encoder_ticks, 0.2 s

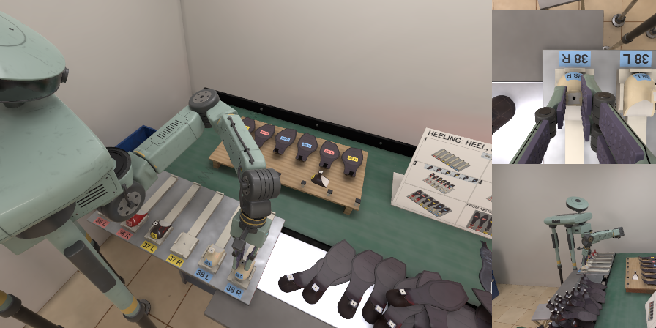R joints -10 103 78 127 -120 -80 -134, 368 -326 120, -28 -9 -96, -30 95 0, 15. Torso joints 598. Base. Camera 133 -520 783, 54 46 -70, 68 -74 3
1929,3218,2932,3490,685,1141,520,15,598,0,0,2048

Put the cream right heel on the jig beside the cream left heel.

1926,3214,2939,3496,693,1147,519,7,598,0,0,2048
